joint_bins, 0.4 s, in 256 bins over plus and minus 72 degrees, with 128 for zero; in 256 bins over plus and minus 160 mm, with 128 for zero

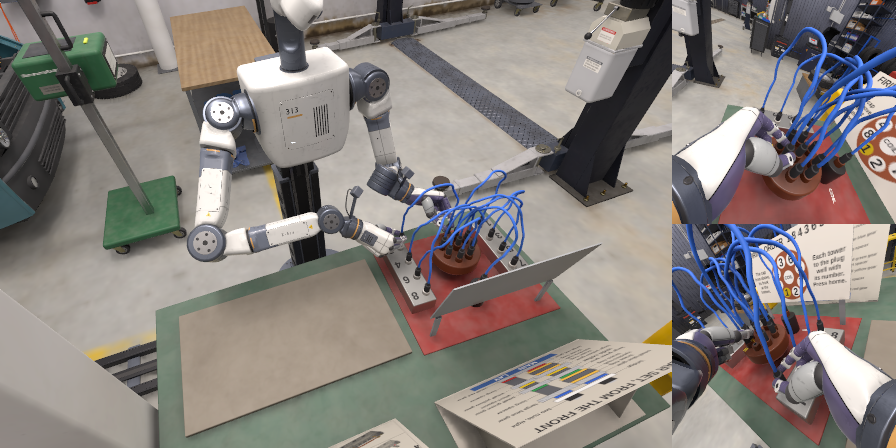R joints 49 28 -79 113 20 -37 107, 449 135 109, -15 82 -55, 98 18 0, 5, tips 15 31 124, 16 56 126, 6 45 63, -10 43 56, -22 42 51. L joints 6 13 -28 129 -49 -103 123, 495 253 145, 83 9 -55, 11 -99 0, 3, tips 16 -35 124, 16 -60 126, 6 -45 63, -10 -43 56, -22 -42 50. Torso joints 789. Base. Camera 1010 -290 902, -63 26 -73, 41 91 -4

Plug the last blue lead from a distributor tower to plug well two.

129 127 127 128 127 124 126 0 128 128 128 128 128 128 128 128 128 128 128 128 128 128 128 127 129 126 126 124 130 130 1 128 128 128 128 128 128 128 128 128 128 128 128 128 128 128 128 128 128 128
